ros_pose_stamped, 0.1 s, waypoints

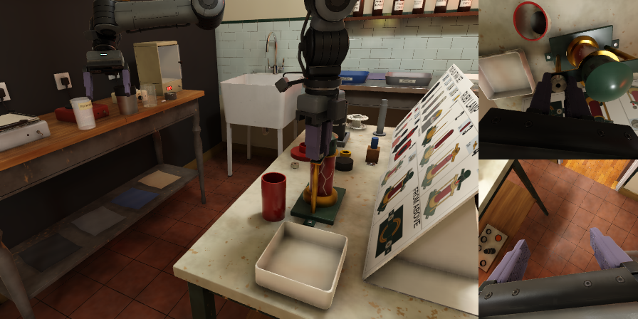R 455 -475 251, 44 37 -82, 64 -77 0, 94. L 466 144 167, 0 0 -100, -93 36 0, 23. Base. Camera 1062 279 415, -80 -44 -40, -46 89 -4
right_pose: {position: {x: 0.4548, y: -0.4747, z: 0.2506}, orientation: {x: -0.897, y: -0.325, z: -0.281, w: 0.102}}
right_gripper: {position: 0.0940}
left_pose: {position: {x: 0.4664, y: 0.1441, z: 0.1671}, orientation: {x: 0.564, y: -0.826, z: 0.000, w: 0.001}}
left_gripper: {position: 0.0234}
base: {forward: 0.0000, left: 0.0000, turn_left: 0.000}

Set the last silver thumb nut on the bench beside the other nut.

right_pose: {position: {x: 0.4549, y: -0.4745, z: 0.2505}, orientation: {x: -0.897, y: -0.325, z: -0.281, w: 0.102}}
left_pose: {position: {x: 0.4671, y: 0.1444, z: 0.1673}, orientation: {x: 0.688, y: -0.726, z: 0.000, w: 0.001}}
left_gripper: {position: 0.0136}
base: {forward: 0.0000, left: -0.0001, turn_left: 0.000}
